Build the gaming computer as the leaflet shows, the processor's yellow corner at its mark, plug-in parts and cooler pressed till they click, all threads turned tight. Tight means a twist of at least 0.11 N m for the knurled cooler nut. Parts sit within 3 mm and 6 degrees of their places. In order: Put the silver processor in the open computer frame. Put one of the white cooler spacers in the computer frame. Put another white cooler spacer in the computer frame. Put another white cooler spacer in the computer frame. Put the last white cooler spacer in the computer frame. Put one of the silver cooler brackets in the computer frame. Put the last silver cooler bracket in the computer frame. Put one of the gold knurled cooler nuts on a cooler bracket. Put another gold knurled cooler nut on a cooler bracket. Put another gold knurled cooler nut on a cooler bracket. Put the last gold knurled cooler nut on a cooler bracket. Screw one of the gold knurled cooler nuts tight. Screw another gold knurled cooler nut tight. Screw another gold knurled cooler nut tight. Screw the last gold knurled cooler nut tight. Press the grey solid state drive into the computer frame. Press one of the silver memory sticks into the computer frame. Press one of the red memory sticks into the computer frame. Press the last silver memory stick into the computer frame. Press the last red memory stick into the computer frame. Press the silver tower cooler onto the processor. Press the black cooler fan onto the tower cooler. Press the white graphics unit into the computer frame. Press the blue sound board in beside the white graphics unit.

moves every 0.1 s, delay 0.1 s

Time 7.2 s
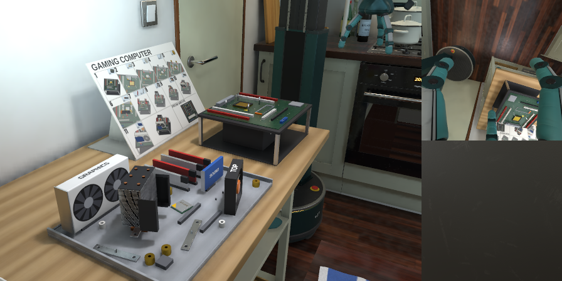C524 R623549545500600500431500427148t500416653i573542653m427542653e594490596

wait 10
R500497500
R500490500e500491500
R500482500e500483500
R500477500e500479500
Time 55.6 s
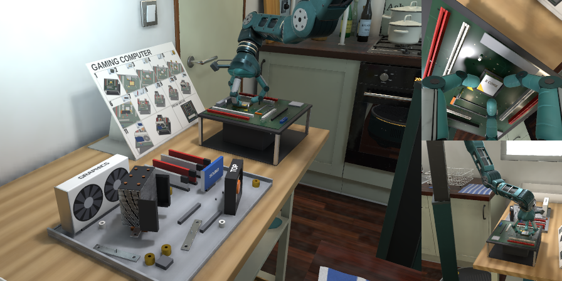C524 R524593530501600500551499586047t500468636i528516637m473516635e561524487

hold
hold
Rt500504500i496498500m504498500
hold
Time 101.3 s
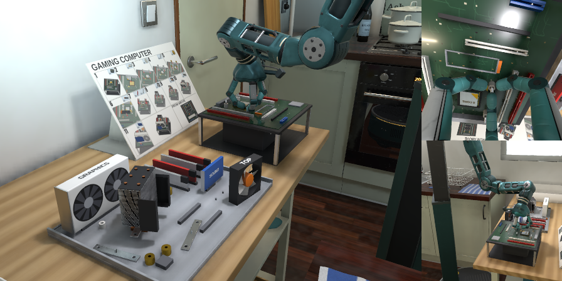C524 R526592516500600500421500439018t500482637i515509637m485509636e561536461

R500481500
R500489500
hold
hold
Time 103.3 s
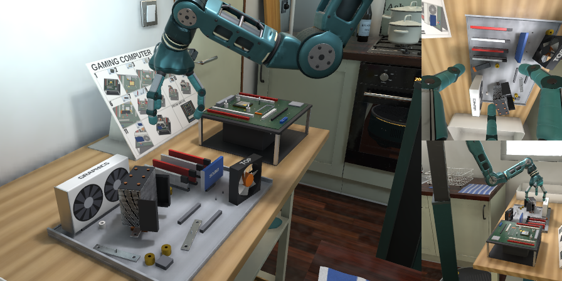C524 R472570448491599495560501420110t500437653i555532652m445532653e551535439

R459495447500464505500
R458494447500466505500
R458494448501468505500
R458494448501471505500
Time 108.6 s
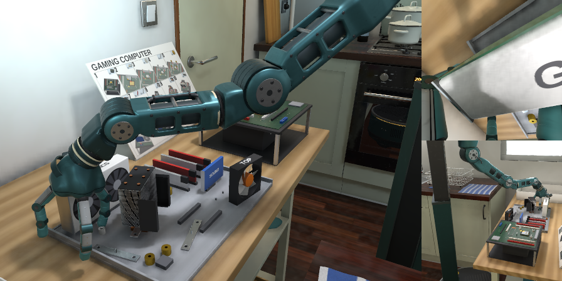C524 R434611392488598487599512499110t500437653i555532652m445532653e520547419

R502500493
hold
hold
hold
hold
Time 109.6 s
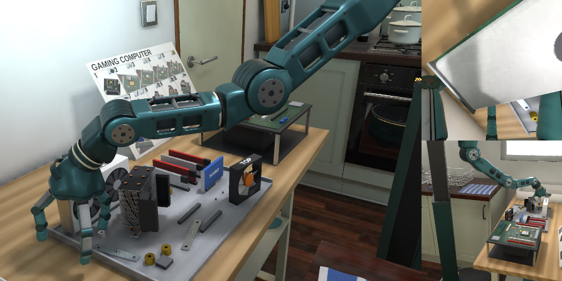C524 R434611390488598487599512499110t500437653i555532652m445532653e521547418

R503500490
R502500493
hold
hold
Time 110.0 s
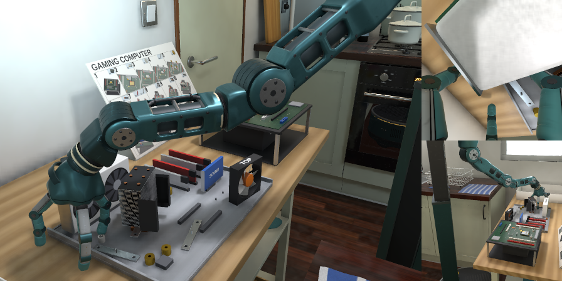C524 R435611386488598488599512499110t500437653i555532652m445532653e521546416

hold
R500488502
R500478503
R500482502
hold
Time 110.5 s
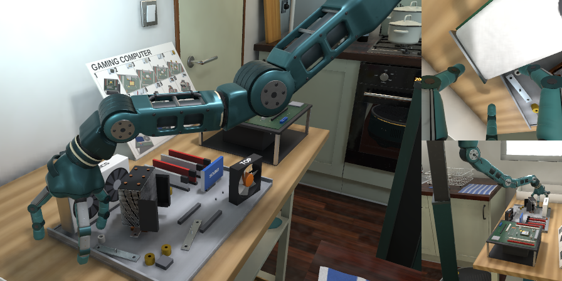C524 R435607387488598488599512499110t500437653i555532652m445532653e521547416

R500500500
hold
hold
hold
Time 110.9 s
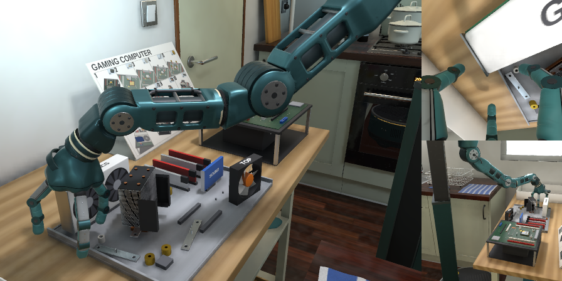C524 R435605387488599488599512499110t500437653i555532652m445532653e521547416

Rt500507500i495497500m504498500
Rt500513500i490494500m508495500
Ri490494500m509495500
Ri490494500m509495500
Rt500503500i490494497m510494500
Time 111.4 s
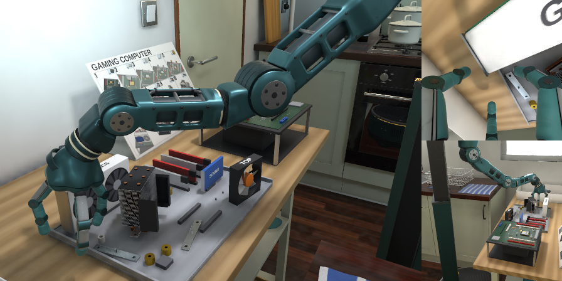C524 R435605387488599488599512499089t500449653i545526652m453527653e521547416

Rt500503500i490494493m510494496
Rt500507498i490494489m510494491
Rt500511492i489494487m510494486
Rt500512489i490494491m510494488
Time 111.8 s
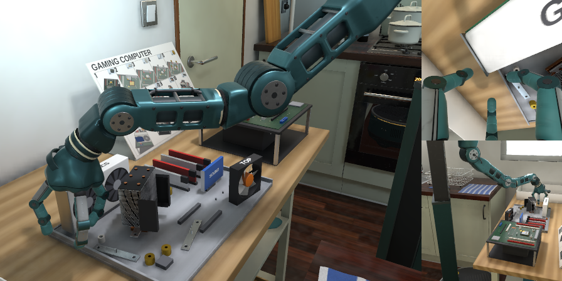C524 R435605387488598488599512499064t500455651i532518643m466520647e521547416

Rt500512486i491495495m509495492
Rt500511491i492495499m509495497
Ri495497499m509495499
Rt500505499i495497500m505497500
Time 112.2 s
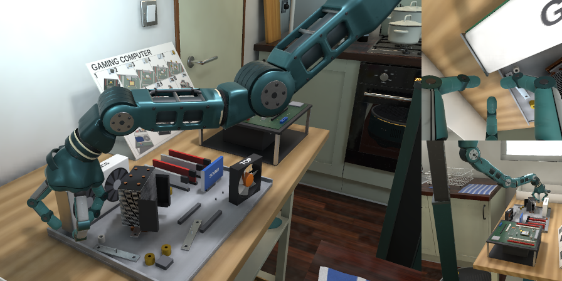C524 R435605387488598488599512499036t500471637i521512637m478513637e521547416

Rt500504500i495497500m505497500
Rt500504500m504498500
Rt500504500
Rt500506500
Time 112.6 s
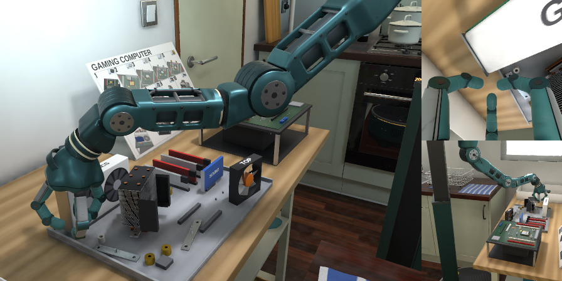C524 R435605387488598488599512499024t500476637i516509637m484509637e521547416

Rt500505500
Rt500500499i499499499m501499499
Rt500502498i496498497m504498497
Rt500502500i501500500m499500500
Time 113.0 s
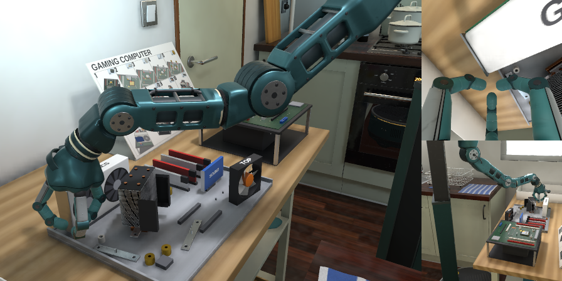C524 R435605387488598488599512499020t500480636i515509636m485509636e521547416

Rm499501501
hold
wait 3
R500499500
hold
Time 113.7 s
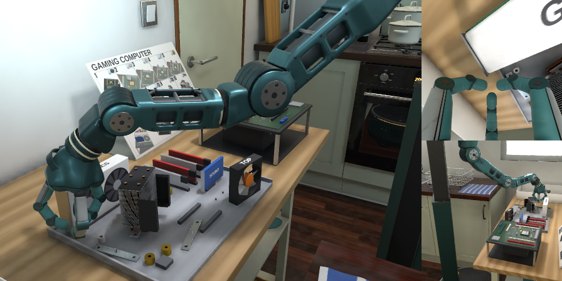C524 R435605387488598488599512499019t500482636i516509636m485509636e521547416

hold
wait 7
R502501503503499500500
R507504508507497499500
R511505510511496498500
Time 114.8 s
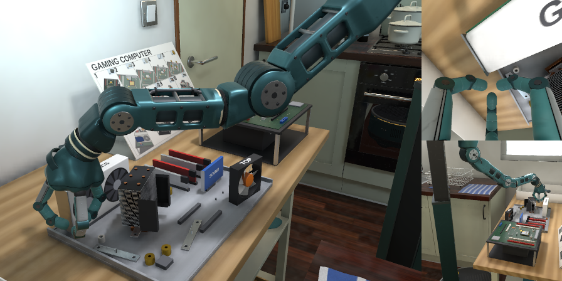C524 R435605388488599489599512500019t500482636i516509636m485509636e522547416

R510505510513495497500
R509504508513495496500
R508504508513495496500
R509505509513495496500
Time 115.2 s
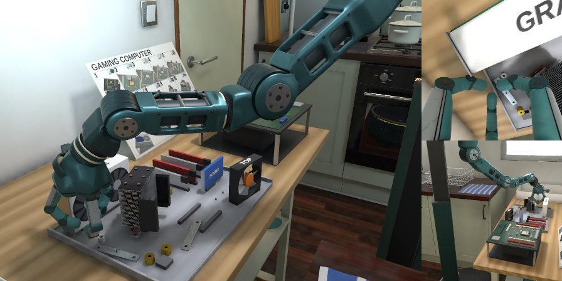C524 R439607392492600505599507508019t500482636i516509636m485509637e523548415

R510505511513495497500
R509504509509497498500
R505502505504499499500
hold
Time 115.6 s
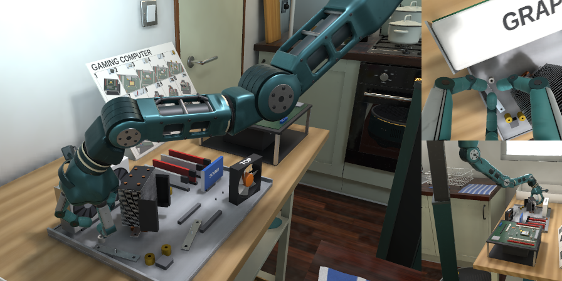C524 R443609396496598521599501515019t500482636i516509636m485509637e524548413

hold
hold
R500512499
R500522498
R500523498500499499500
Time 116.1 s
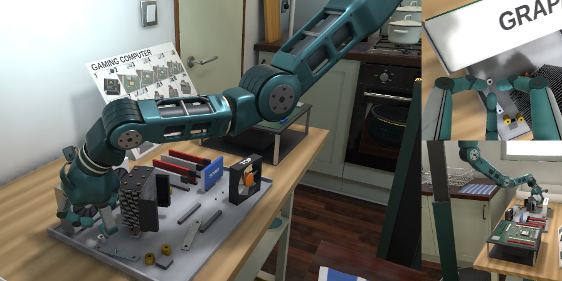C524 R443611397496597522599500515019t500482636i516509636m485509637e523548413

R499516499
R499508500500500500500
R500503501
hold
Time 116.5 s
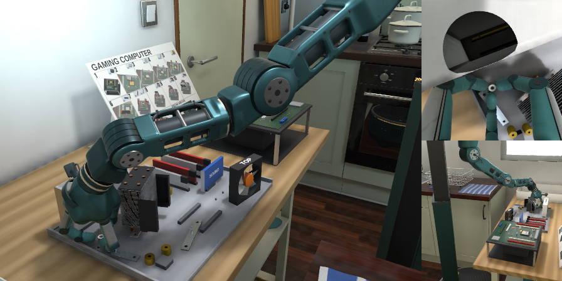C524 R443618396497597522599499516018t500482636i516509636m485508636e521545412

hold
Rt500505500i496498500m503498501
hold
Rt500505500i496497500m504498501
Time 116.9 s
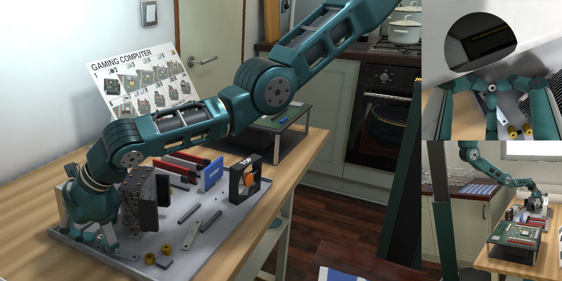C524 R443618396497598522599500516015t500485636i514508637m487508636e521545412

Rt500504500i496497500m504498501
Rt500504500i498499500m504498500
Rt500500499i498499499m501499499
Rt500502497i495497496m504497496
hold
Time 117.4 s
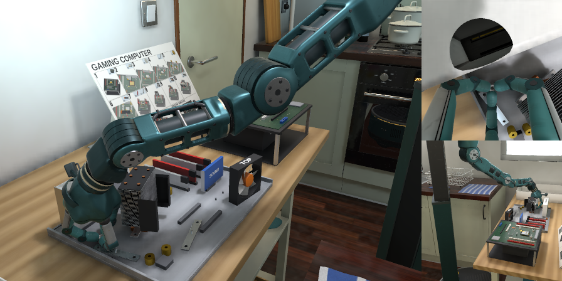C524 R443618396497597522599500516008t500489637i512507637m489506637e521545412

hold
Rt500502499i496498498
hold
hold
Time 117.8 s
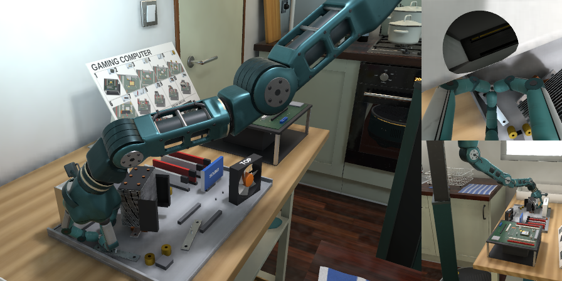C524 R443618396497597522599500516008t500488636i511506636m490506636e521545412

R500499500
R500494500e501495500
R500487500e501487500
R500478500t500503498i495497496m505497496e501482500
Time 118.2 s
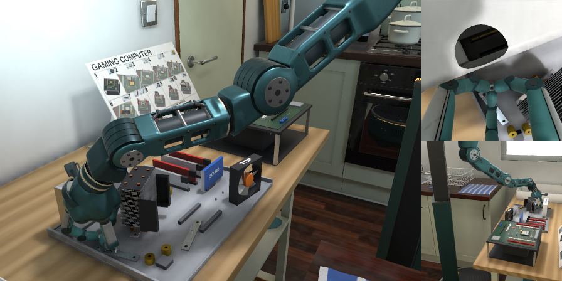C524 R443617396497597522599499515008t500488636i511506636m490506636e521544412

R501473500t500504498e503483501
R501474500e502482501
R501479500e500479500
R500481500e499477500
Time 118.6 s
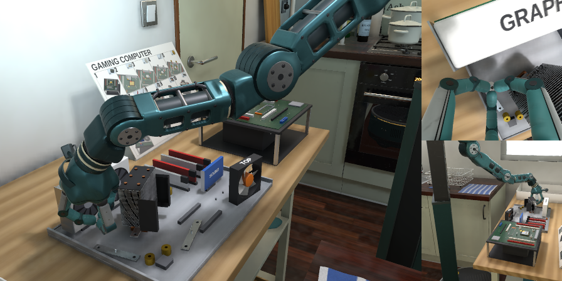C524 R444607396497597522599500515008t500488636i511506636m490506636e522537412

R499479500i494496496e500478500
R500478500e500479500
R500479500e500479500
R500480500e500479500
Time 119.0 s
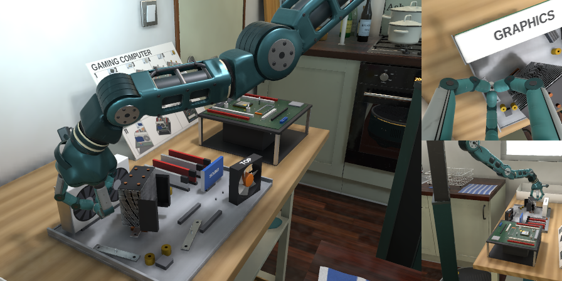C524 R443598396497597522599500515008t500488636i511506637m490506636e522528412

R500481500e500480500
R500482500e500480500
R500486500e499478499
R500492500e498483499
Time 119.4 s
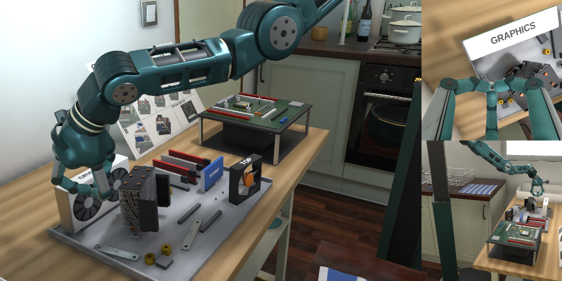C524 R443590396497597522599500515008t500488636i511506637m490506636e522519412

hold
hold
hold
hold
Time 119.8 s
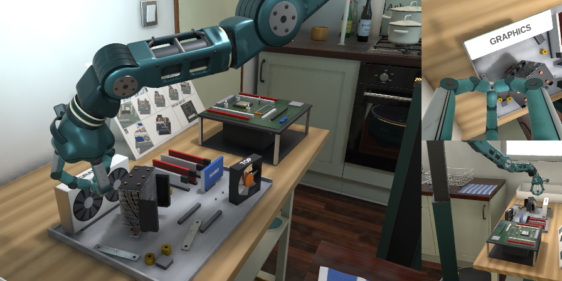C524 R444588396497597522599500516008t500488636i511506637m490506636e521515412

R502489504500502501500
R505479509499505501500
R514480522499509501500t500504497i494496495m505496497
R523487536498512502500t500505496i493495493m506496495
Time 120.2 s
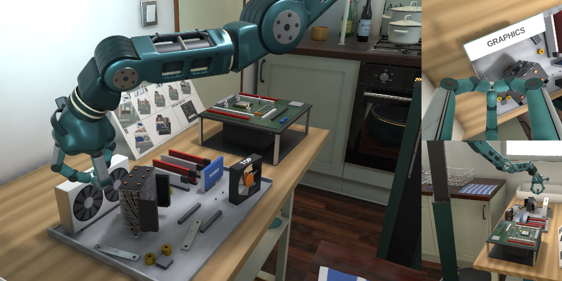C524 R444584398497598522599501512007t500488636i511506637m490506636e524519413

R531494548498516502500t500506496i492494493m507495495
R534497554497520502500i492494493m507495495
R535499555497524502500i492494493m507495495
R536500555497527502500i492494493m507495495
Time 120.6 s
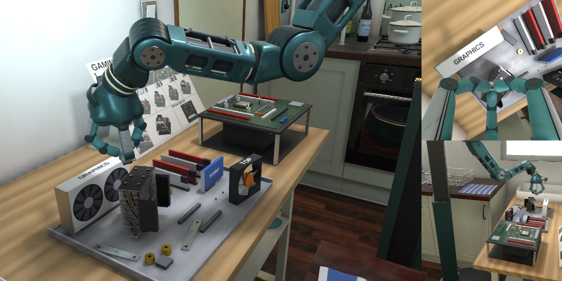C524 R456580415497598519599504490007t500488636i511506636m490506636e537534423

R535500555497529502500
R535500556497531502500
R534500556497533502500
R534500556497534501500
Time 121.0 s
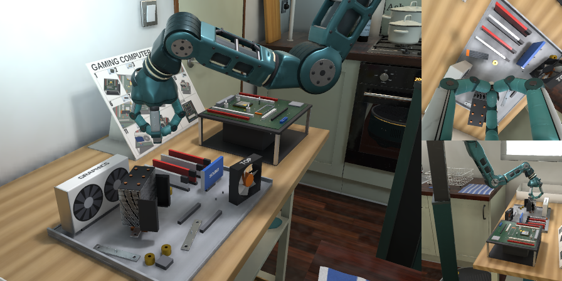C524 R471580438500599513587507452007t500488636i511506636m490506636e549542433

R534500556497536501500
R535500556497537500500
R535500556497537500500
R535500556498537499500
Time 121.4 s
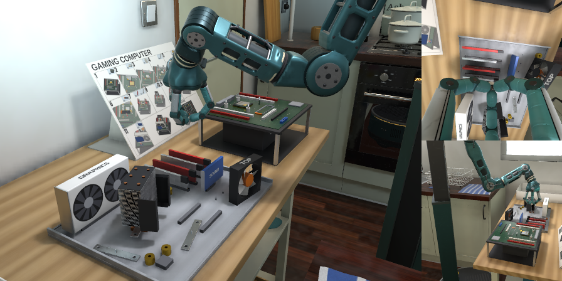C524 R485580460503600507553504415007t500488636i511506636m490506636e555545440

R534499556498537498500
R534499556498537498500
R534500556499536497500
R534500556499534497500
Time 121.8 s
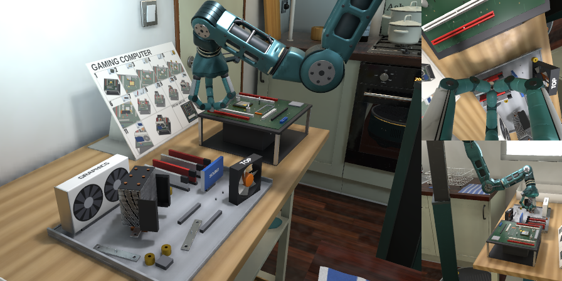C524 R500579483505600500502500400007t500488636i511506636m490506636e557545448

R535501556499532496500
R535501556499531496500
R537501555499529496500
R538500554499527495500i492494493m507495495
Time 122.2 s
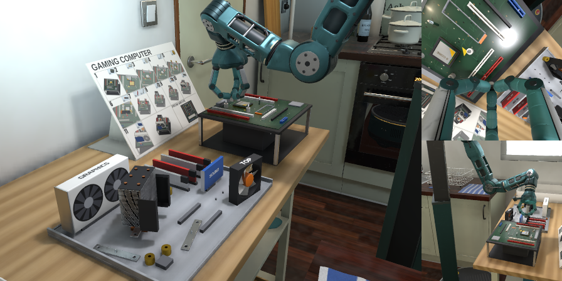C524 R515580506508599494457498410007t500488636i511506636m490506636e555542459

R540500552497525494500i492494493m507495495
R539500548496523494500i492494493m507495495
R531508535497517495500i492494493m507495495
R520516521498511496500i492494493m507495495
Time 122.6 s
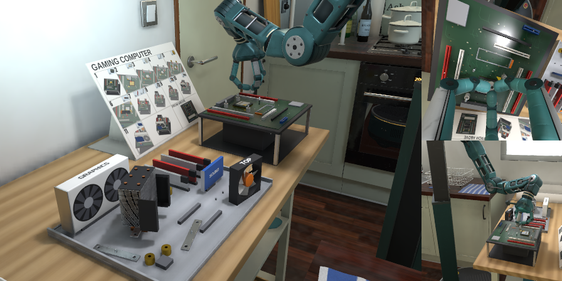C524 R531580527512598485427499432007t500488636i511506636m490506636e554536474

R509514508i492494493m507495495
Ri492494493m507495495
Rt500505497i493494494m505496496
Rt500504497i495495495m504496496
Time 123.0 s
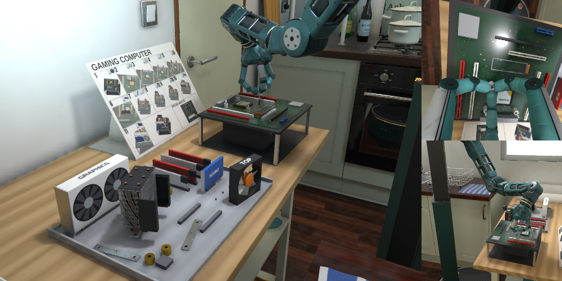C524 R537585532514597482420500439007t500488636i511506636m490506636e554533479

Ri495495495m504496496
Ri495495495m504496497
Ri495495495m504496497
R499500501i495495495m504496497
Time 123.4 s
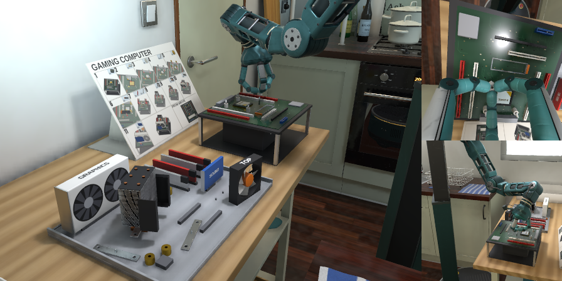C524 R537584532514597482421500439007t500488636i511506636m490506636e554534479

Ri495495495m504496497
Ri495495495m504496496
Ri495495495m504496496
Ri495495495m504496496
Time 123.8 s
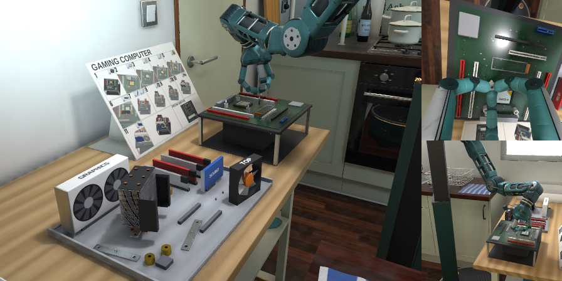C524 R537584533514597482421500439008t500488636i511506636m490506636e554533479

R500502499i495495495m504496497
R500505499i495495496m504496497
R500508499i495495496m504496497
R500509499i495495496m504496497
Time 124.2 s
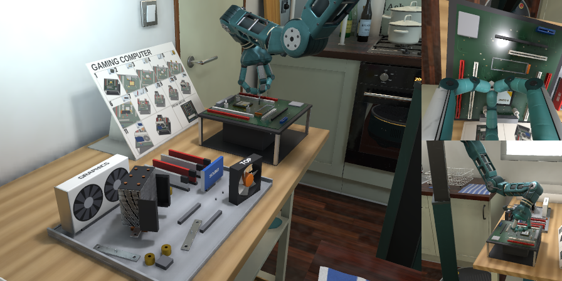C524 R537585532514597482421500439007t500488636i511506636m490506636e554533479

R500507499i495495496m504496497
R500504500i495495496m504496497
Ri495495496m504496497
Ri495495496m504496497
